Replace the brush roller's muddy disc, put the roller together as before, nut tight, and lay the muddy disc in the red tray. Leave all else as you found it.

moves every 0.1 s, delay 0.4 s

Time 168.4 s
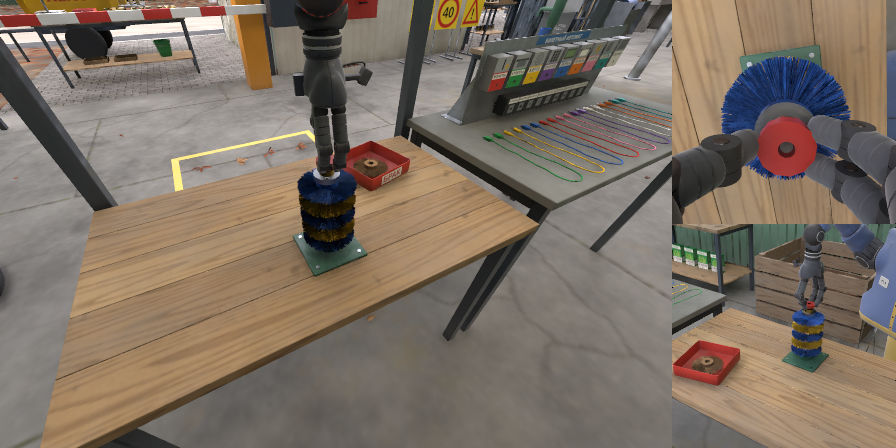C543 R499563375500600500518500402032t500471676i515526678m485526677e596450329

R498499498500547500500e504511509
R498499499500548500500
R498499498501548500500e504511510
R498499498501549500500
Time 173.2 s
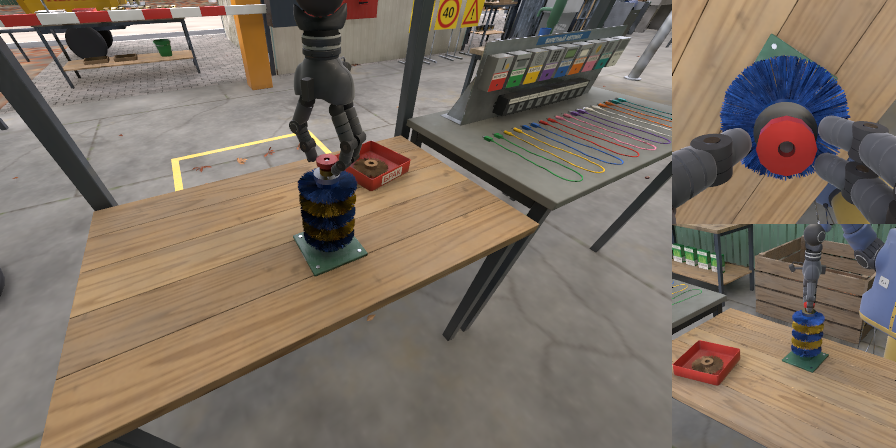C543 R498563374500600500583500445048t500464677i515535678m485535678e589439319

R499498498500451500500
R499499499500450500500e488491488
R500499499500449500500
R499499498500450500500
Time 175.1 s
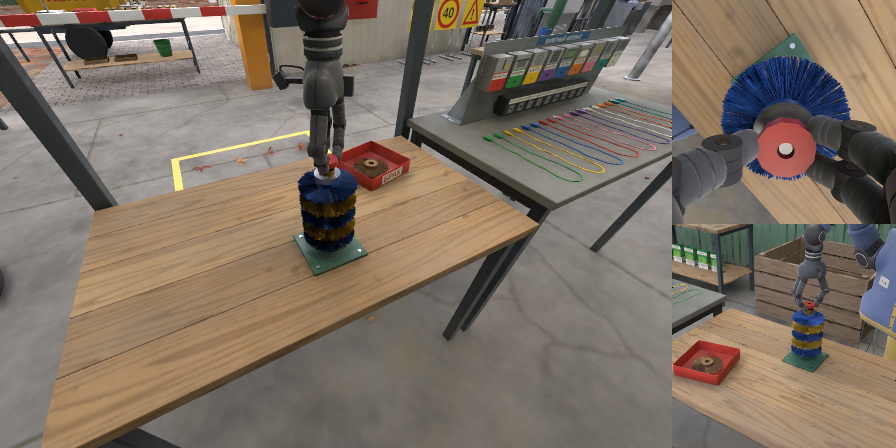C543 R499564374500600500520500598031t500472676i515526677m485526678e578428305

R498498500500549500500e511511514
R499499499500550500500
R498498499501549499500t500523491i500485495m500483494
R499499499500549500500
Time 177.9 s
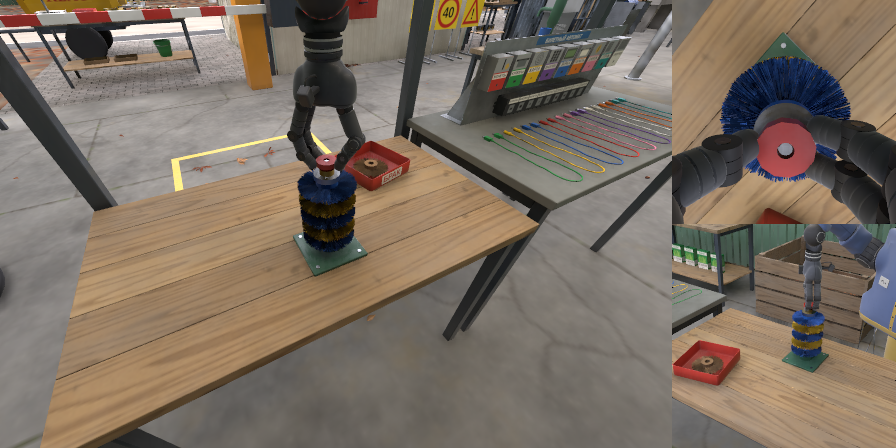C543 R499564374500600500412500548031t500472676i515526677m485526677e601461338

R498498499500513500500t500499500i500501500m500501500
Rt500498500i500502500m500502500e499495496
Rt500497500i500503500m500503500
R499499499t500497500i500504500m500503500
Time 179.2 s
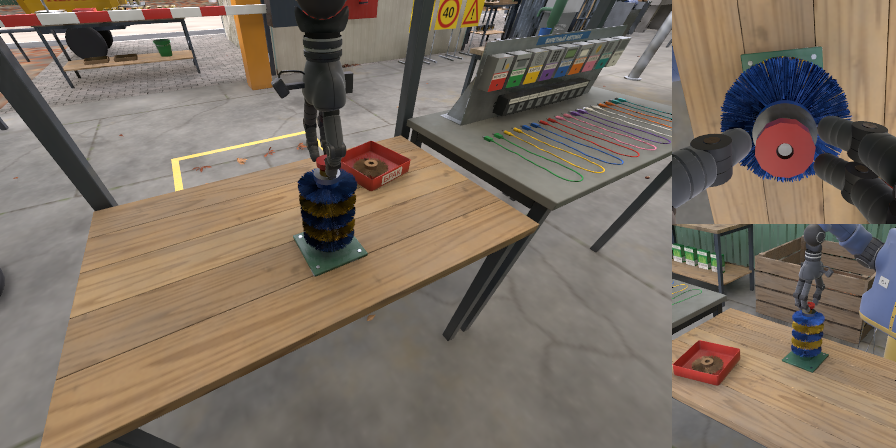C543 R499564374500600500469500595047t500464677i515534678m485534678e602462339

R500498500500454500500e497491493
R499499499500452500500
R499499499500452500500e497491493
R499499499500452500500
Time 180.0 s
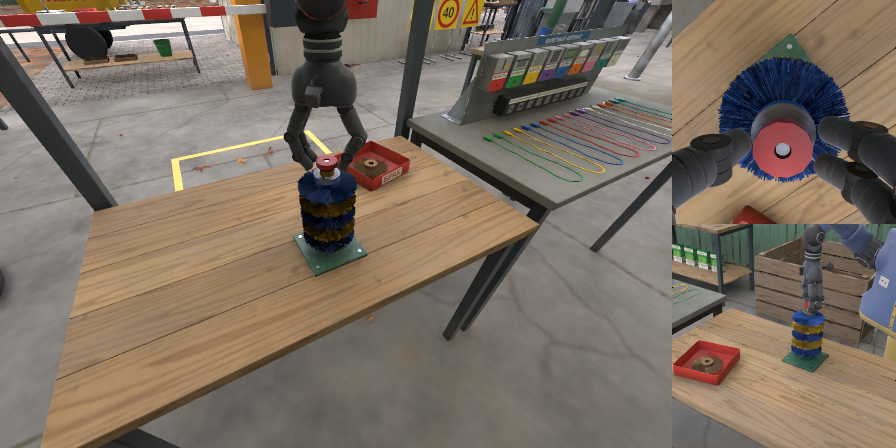C543 R499564374500600500401500516047t500464677i515534678m485534678e599454333

R499499499500452500500
R499499499500452500500e495491492
R498498499500452500500
R498498499501451500500e494490491
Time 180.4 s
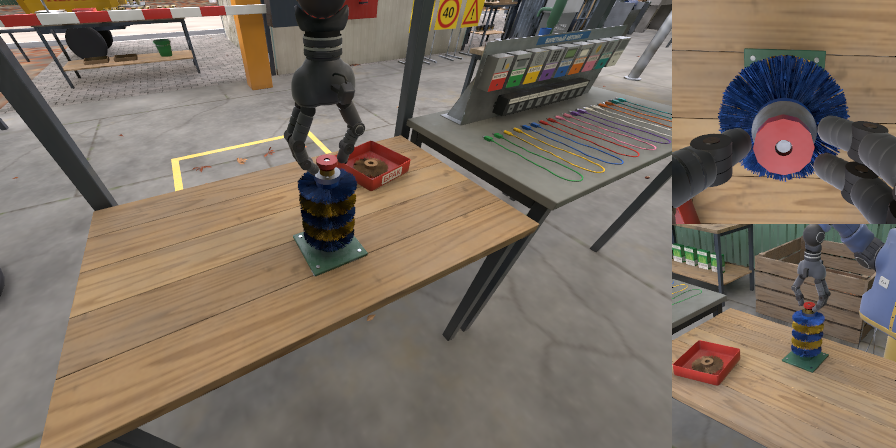C543 R499563374500600500414500449047t500464677i515534678m485534678e597451330

R499499499500452500500
R499499499500451500500e494490490
R499499499500451500500
R499498499500452500500e493490490
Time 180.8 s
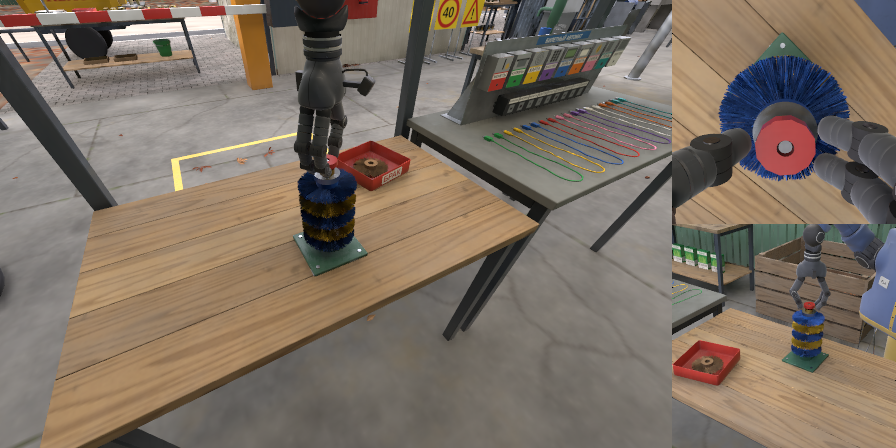C543 R499564374500600500470500405047t500464677i515534678m485534678e595447327

R498498499500452500500
R499499498500451500500e493490490
R499499498500452500500
R499499498500452501500e492490489
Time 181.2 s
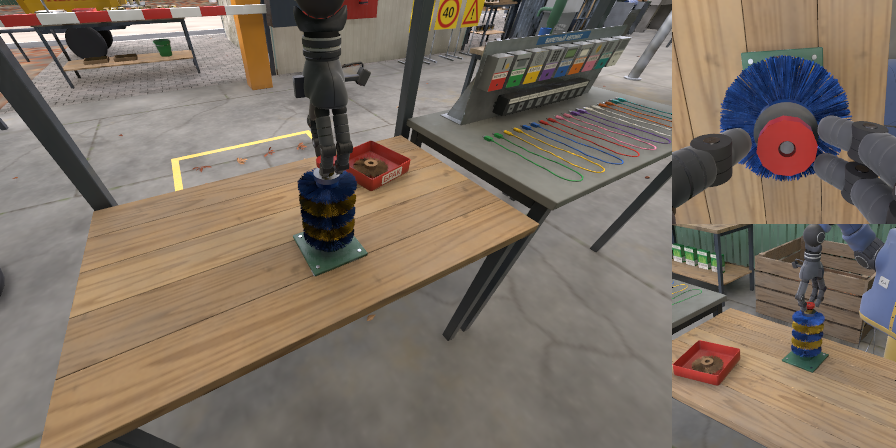C543 R499564374500600500543500410047t500464677i515534678m485534678e592442322

R499499499500452501500
R499498499500451500500
R499498499500451500500e489491489
R499498499500451500500
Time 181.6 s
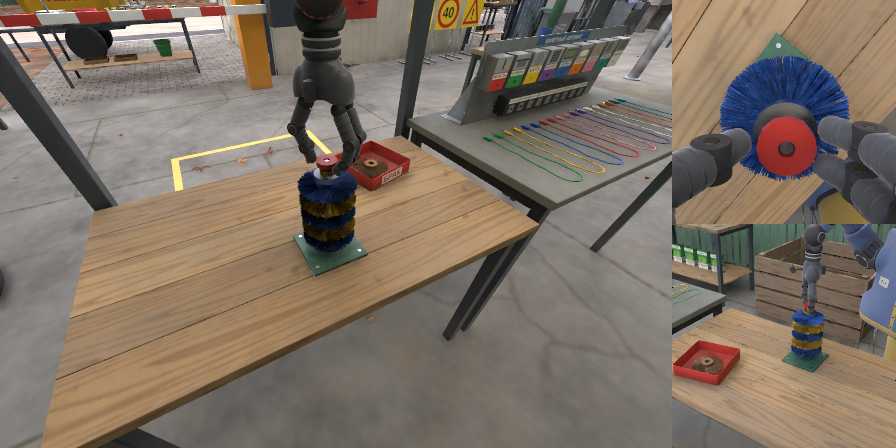C543 R498564374501600500592499461047t500464677i515534678m485534678e588438318

R500499498500450500500
R500499498500449500500e488490487
R500499499500450500500
R499498499500453500500t500504500i500497500m500496500
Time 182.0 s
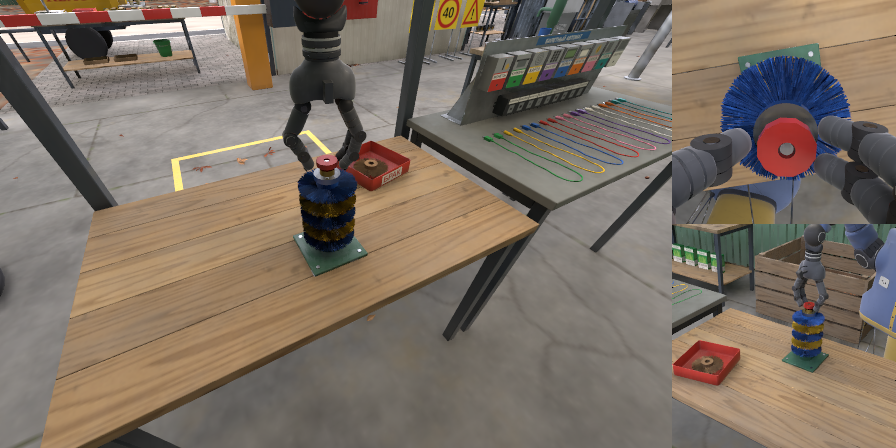C543 R498564374500600500594500533048t500464677i515534678m485534678e584433312

R499499499500470500500t500512500i500489500m500488500
Rt500508500i500493500m500493500e504503504
R500499499t500506498i500496499m500496499
Rt500513494i500492497m500490496
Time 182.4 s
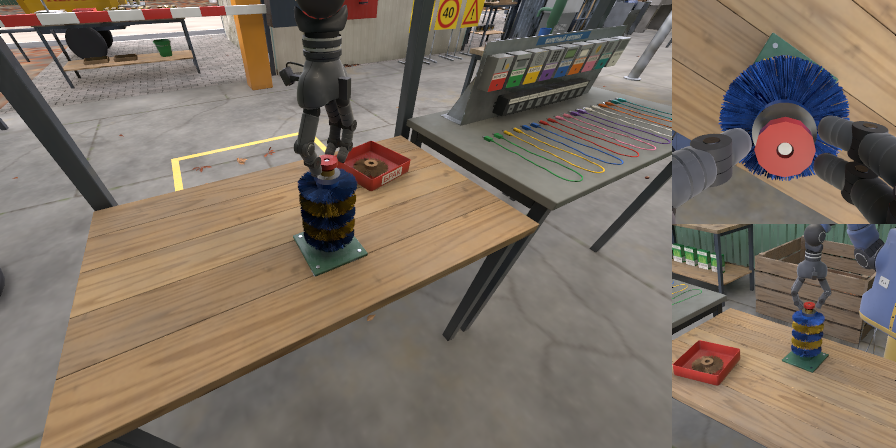C543 R499564374500600500545500589048t500464677i515534678m485534678e578428306

Rt500523491i500486495m500484494
Rt500524491i500486496m500484495
Rt500525491i500485496m500482495
Rt500524491
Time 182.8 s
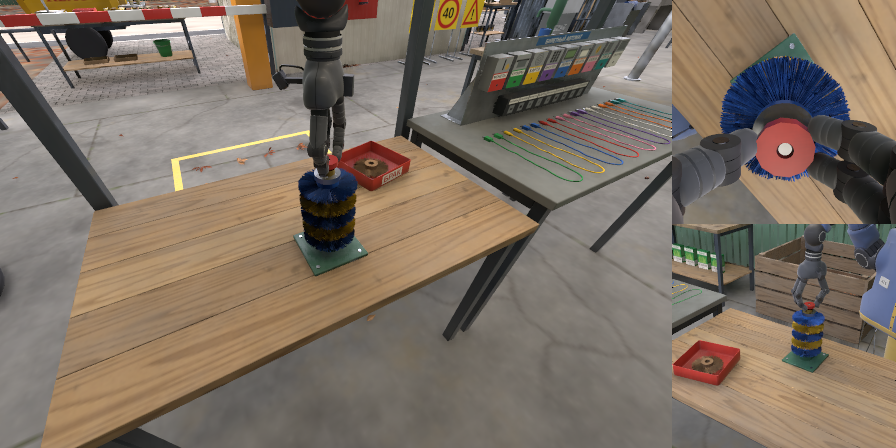C543 R499564374500600500520500598035t500470677i515527678m485528678e578428305

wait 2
R499498499500520500500e512510514
R499499499500541500500
R499499500500548500500
R499499500500549500500
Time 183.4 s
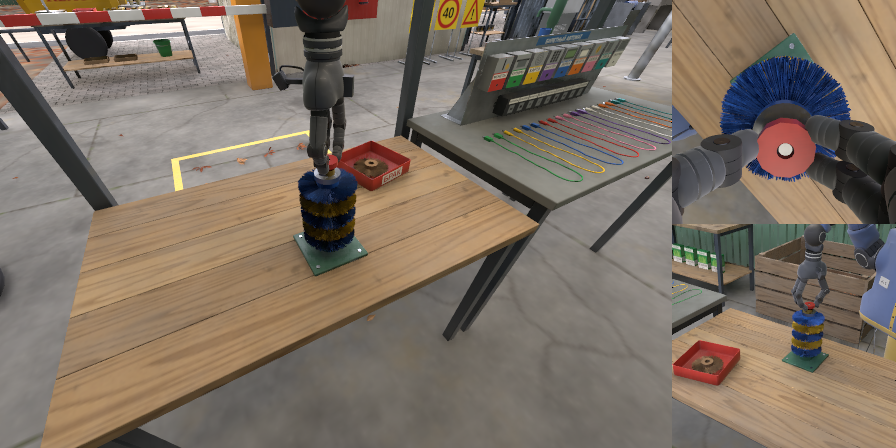C543 R499564374500600500520500598031t500472676i515524677m485527677e578428305

R499499499500550500500e510511515
R499499499500549500500
R498499499500548500500
R499499499500548500500e509513513
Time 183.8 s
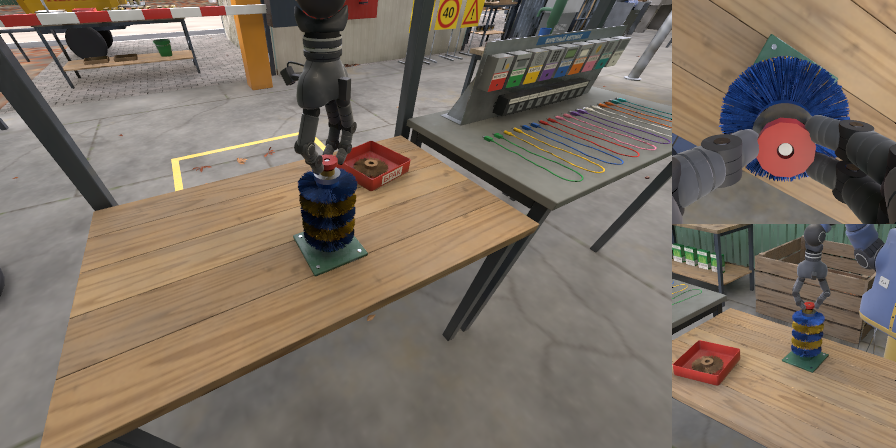C543 R498564374500600500563500578031t500472676i515524677m485527678e583432311

R499499499500548500500
R498499499500548500500e509512513
R498499499500549500500i500485495m500481494
R498499499500548500500e509512513
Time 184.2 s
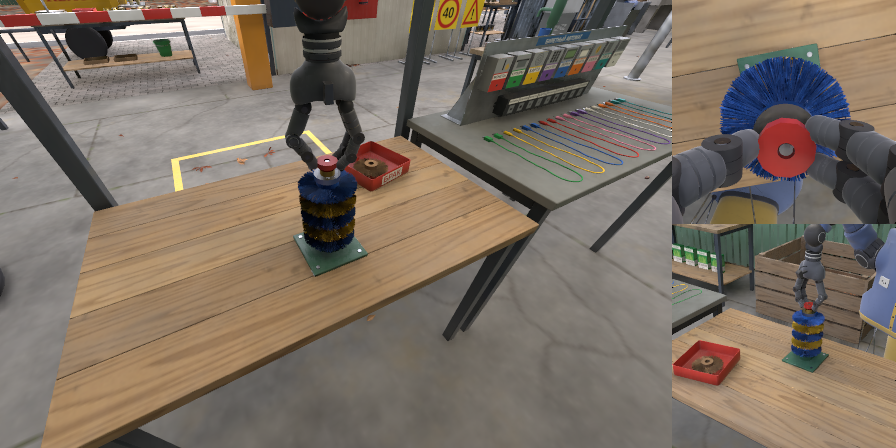C543 R499564374500600500599500514031t500472676i515524677m485527678e588437317

R498499499501548500500
R498499498501548500500e509512512
R498499498500549500500
R498499499500548500500e508513511
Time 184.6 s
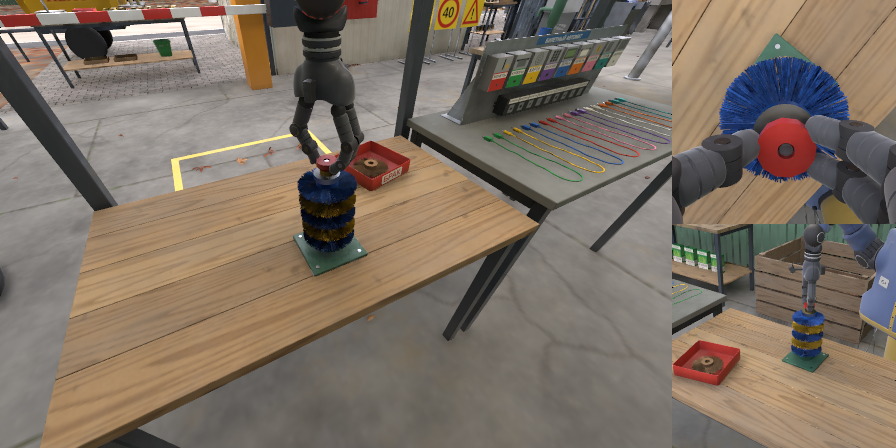C543 R499564374500600500582500443031t500472676i515525677m485528678e591442322

R498499499501548500500
R498499498501549500500e507512510
R497499499501549500500
R497499499501548500500e505511510
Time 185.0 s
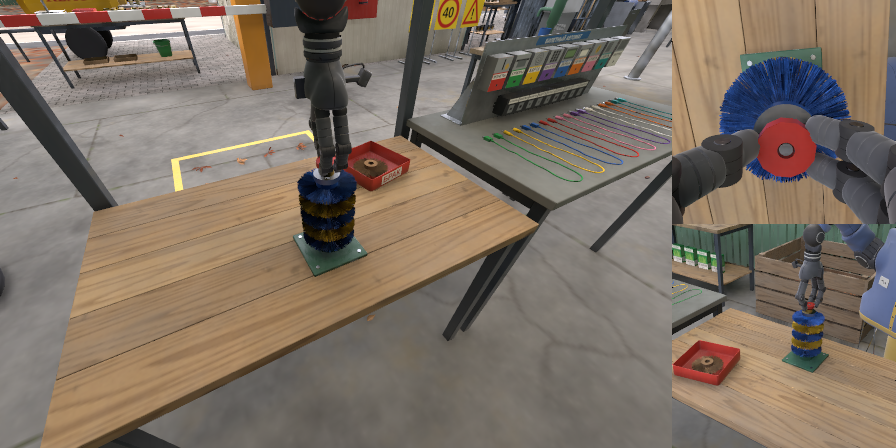C543 R499564374500600500523500403031t500472676i515525677m485527678e595447327

R497499499500549500500
R497499499500548500500e504511509
R497499499501548500500
R497499499501549499500e503510509
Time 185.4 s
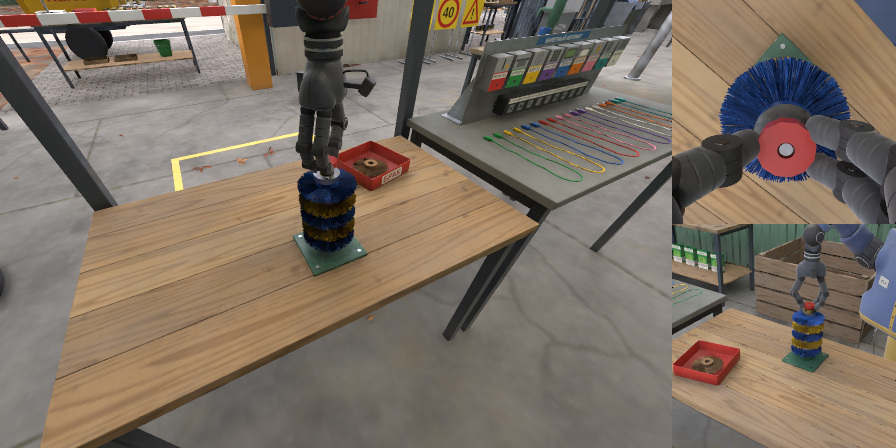C543 R499564374500600500460500408031t500472676i515525677m485527678e597452331

R497499499500549500500
R497499499500548500500e503510508
R498499499500548500500
R497499499500548499500e501510508
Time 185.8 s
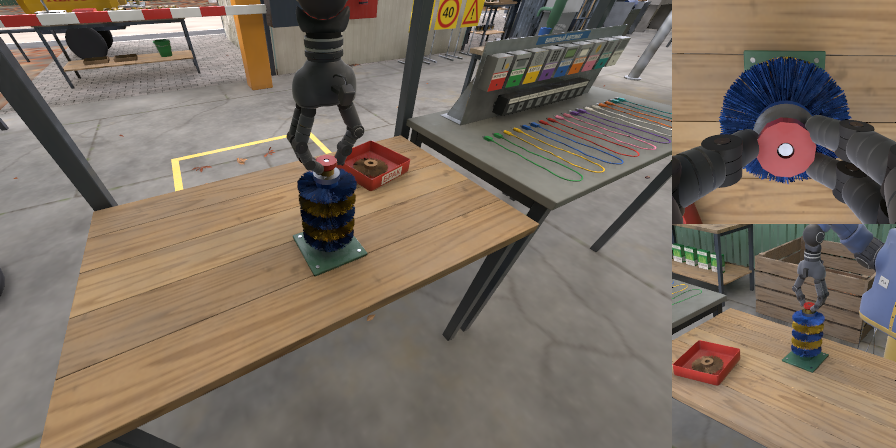C543 R499564374500600500405500468031t500472676i515524677m485527678e600456335

R497499500500549499500
R498499499501549499500e501509507
R498499499500547500500t500520493i500488496m500484495
R498499499500531500500t500508497i500495498m500493498e501503503
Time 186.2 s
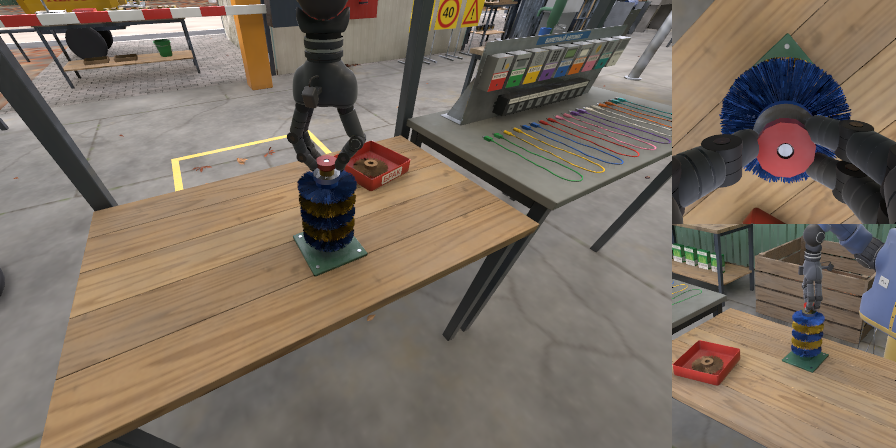C543 R499564374499600500408500540031t500472676i515524677m485527678e601461338

R498499500500512500500t500499500i500501500m500501500e498494496
R498499499t500498500i500502500m500502500
R499499499500500500500t500498500i500503500m500503500
Rt500497500i500504500m500504500
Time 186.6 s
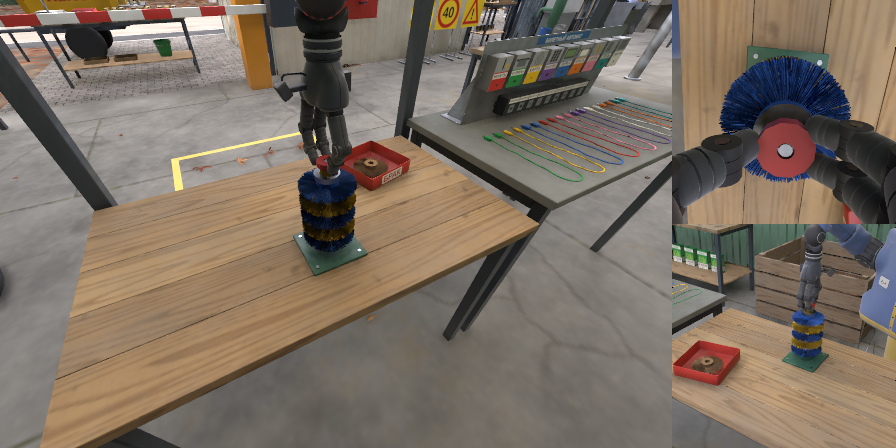C543 R499564374500600500458500591031t500472676i515524677m485527678e602464341

Rt500495500i500507501m500505500
Rt500495500
Rt500498500i500505501
hold
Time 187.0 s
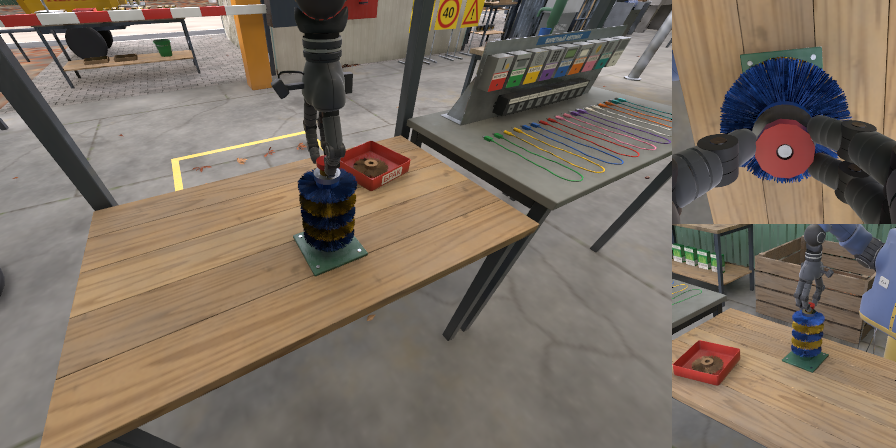C543 R499564374500600500469500595036t500469676i515526677m485530678e602463340

R499499498500499500500
R499499499500486500500e497490493
R499499499500470500500
R499497499500462500500e497490492
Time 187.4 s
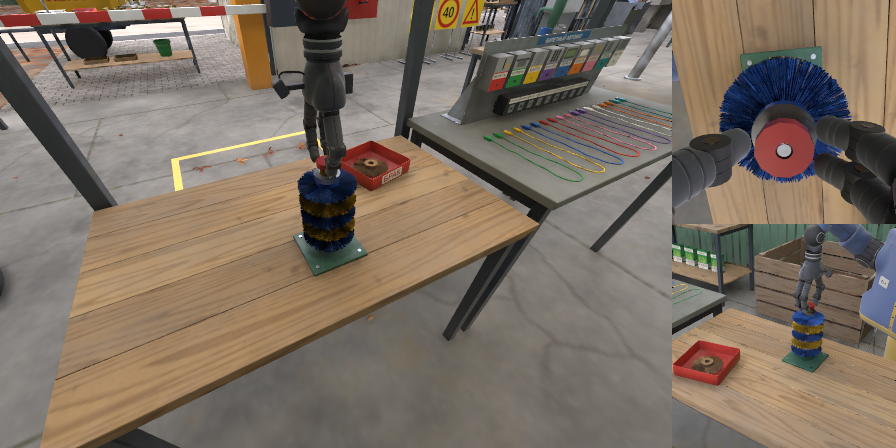C543 R499564374500600500469500595047t500464676i515533678m485534678e602463340

R500499500500458500500
R500499500500454500500e497491493
R500499499500452500500
R499498499500451500500e497491493
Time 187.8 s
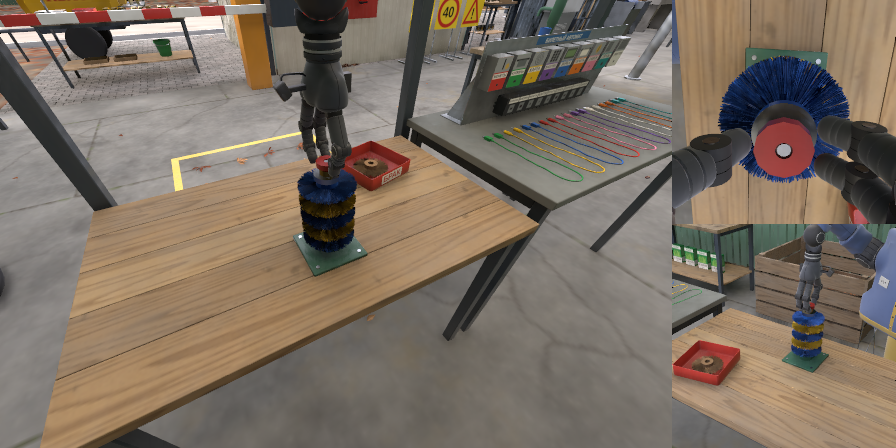C543 R499564374500600500448500585047t500464676i515534678m485534678e601459337

R499499499500452500500
R499499499500454500500e496491492
R499499500500456500500e498495496
R499498500501456500500
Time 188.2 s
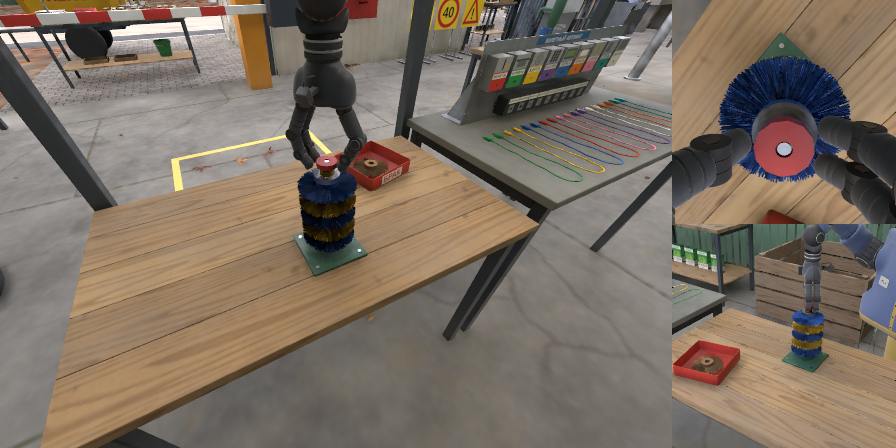C543 R499564374500600500406500534047t500464676i515534678m485534678e599455334

R499499500500454500500
R499499499500452500500
R498499499500452500500
R498498499500451500500e494490491
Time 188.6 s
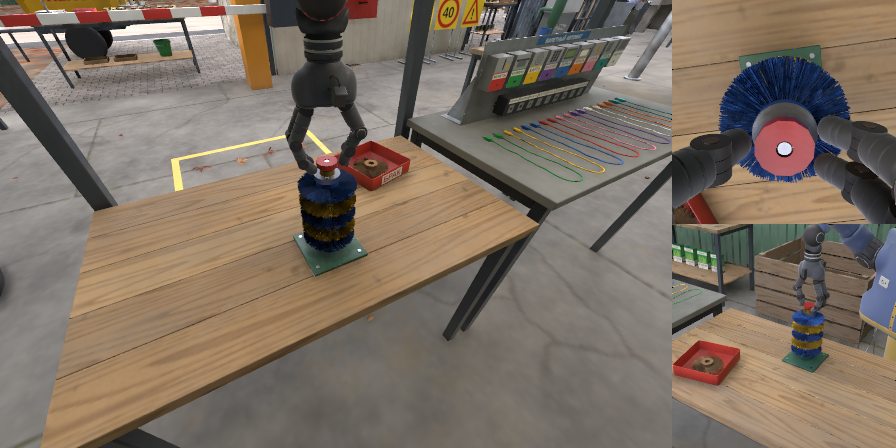C543 R499564374500600500407500464047t500464676i515534678m485534678e597451331

R499498499500452500500
R499499498500452500500e494490490
R499499499500451500500
R498499499500451500500e493490490
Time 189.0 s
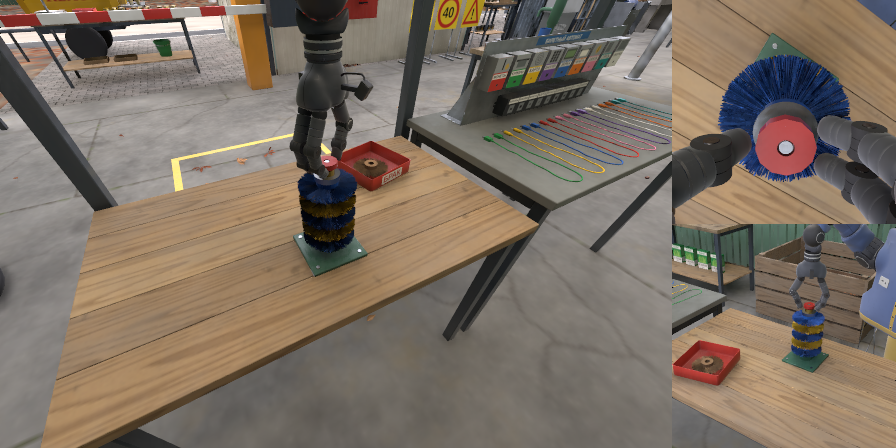C543 R499564374500600500453500412047t500464676i515534678m485534678e596449329

R499499499500452500500
R499498498500452500500
R498498498500452501500e493490489
R499499499500451501500
